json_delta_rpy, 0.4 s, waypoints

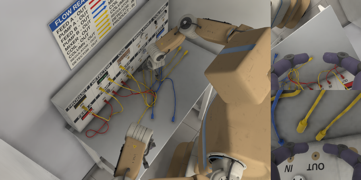R 515 -357 40, 41 -33 -85, 64 77 0, 22, tips 0 -20 130, 0 19 130. L 334 180 231, 9 -11 -99, 77 64 0, 22, tips 0 20 130, 0 -19 131. Base. Camera 134 492 1390, 25 -44 -86, -93 -35 -9

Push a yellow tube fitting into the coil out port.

{"right": {"position": {"x": 6.0, "y": -1.7, "z": -5.4}, "rotation": {"roll": 0.2, "pitch": -0.1, "yaw": 0.3}, "grip": 0.18, "thumb": {"thumb_x": 0.0, "thumb_y": -0.8, "thumb_z": 0.3}, "index": {"index_x": 0.0, "index_y": 0.7, "index_z": 0.1}}, "left": {"position": {"x": -0.1, "y": 0.4, "z": -0.1}, "thumb": {"thumb_x": 0.0, "thumb_y": 0.6, "thumb_z": 0.2}, "index": {"index_x": 0.0, "index_y": 0.2, "index_z": -0.1}}, "base": {"forward": 0.3, "left": 0.0, "turn_left": 0.0}}
